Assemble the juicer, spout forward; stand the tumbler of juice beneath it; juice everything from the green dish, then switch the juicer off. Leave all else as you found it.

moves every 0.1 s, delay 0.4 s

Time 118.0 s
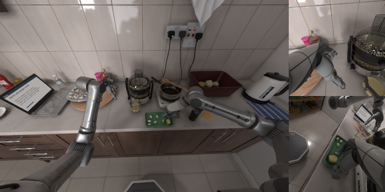C544 R546643341508600499400508502020t516525622i517576623m507547580r489543571e633591287 L448619383549586511520501402101t509507634i525390636m506390636r489390632e423633285 E497543

R484501507i499502502
R485501507i499503502
R490499504i499505502
R495497501i499506503
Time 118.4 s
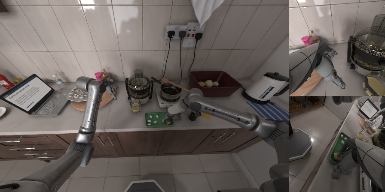C544 R548646340514599500401514502019t516525622i518574622m507547580r489543571e633592287 L448619383549586511520501402101t509507634i525390636m506390636r489390632e423633285 E497543

R496493500500501501500i499506503
R494489502500501503500i499505502
R489490507500500506500i500501500
R484494510500500508500i500498499
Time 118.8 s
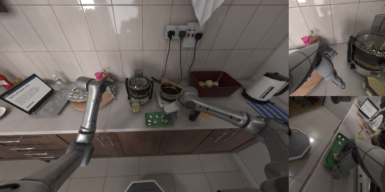C544 R543646342514599500401514502018t516525622i518573622m507547580r489543571e629594291 L448619383549586511520501402101t509507634i525390636m506390635r489390632e423633285 E497543

R484497510500500508500
R488497507501500506500i500498499
R493498503501500504500
hold
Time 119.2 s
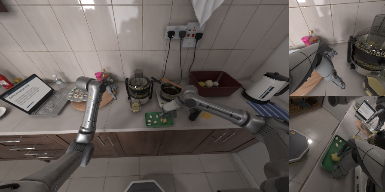C544 R540643344510600499400510502021t516525622i517579625m507547580r489543571e629594292 L448619383549586511520501402101t509507634i525390636m506390636r489390632e423633285 E497543

hold
hold
R501507492
R502515486
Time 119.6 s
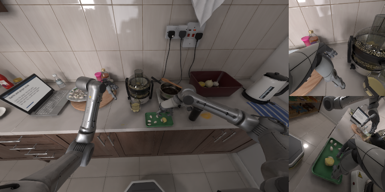C544 R535642347501600500400501502020t516526622i517576624m507547580r489543571e626596293 L448619382549586511520501402101t509507634i525390636m506390636r489390632e423633285 E497543

R502519488
R501517494
R500510498
hold
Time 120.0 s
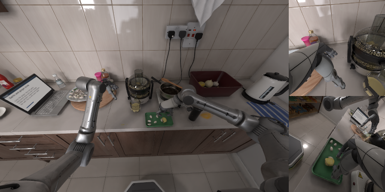C544 R535643346500600500400500502020t516526622i517576624m507547580r489543571e627597292 L448619382549586511520501402101t509507634i525390636m506390636r489390632e423633285 E497543

hold
R500500499i500497500
Ri501495500
hold
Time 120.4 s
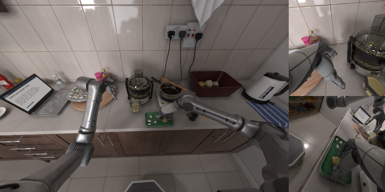C544 R536650344500600500400500502020t516525622i517576623m507547580r489543571e627600289 L448619383549586511520501402101t509507634i525390636m506390636r489390632e423633285 E497543

Rt500502500i500499500
Rt500506499i500497498m500500497r500500498
Rt501507499i501495498r500500497
Rm500500496r500500497
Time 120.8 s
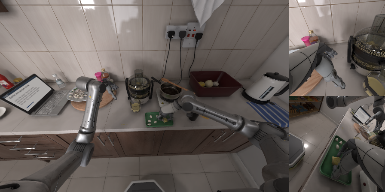C544 R536650344500600500400500502019t516525622i517574623m507547580r489543571e627600289 L448619383549586511520501402101t509507634i525390636m506390636r489390632e423633285 E497543

Rt500504500i500496500m500500497r500500497
Rt500504500i500497500m500500497r500500497
Rt500499501i499502502m500500505r500500504
Rt500502501i500499502
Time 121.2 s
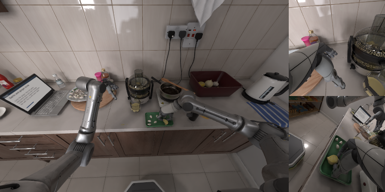C544 R536650344500600500400500502012t516530621i518569622m507547578r489544569e627600289 L448619383549586511520501402101t509507634i525390636m506390636r489390632e423633285 E497543

Rt500503501i500497501
Rt501504500
Rt501505500i500498500
Rt500502499i500498499m500500499r500500499
